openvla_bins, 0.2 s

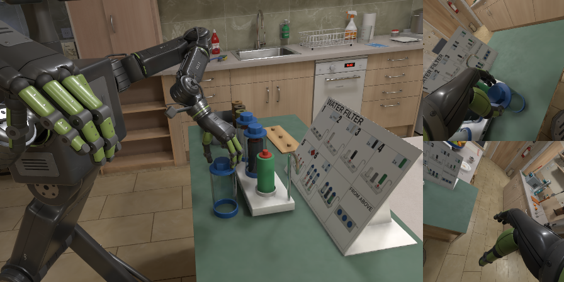R -167 4 342, 8 90 42, 98 1 -21, 96, tips 15 -12 123, 21 106 124, 4 106 125, -13 107 122, -28 104 102. L 28 57 871, 9 91 41, -88 -13 47, 58, tips 15 -10 124, 23 -84 126, 7 -83 125, -10 -40 66, -21 -39 59. Base. Camera 595, -9 -90 -42

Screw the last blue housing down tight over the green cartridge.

128 128 128 128 128 128 255 128 128 128 128 128 128 128 128 128 128 128 128 128 128 128 128 128 128 128 128 128 128 128 123 128 128 131 128 129 132 128 128 128 128 128 128 128 128 128 128
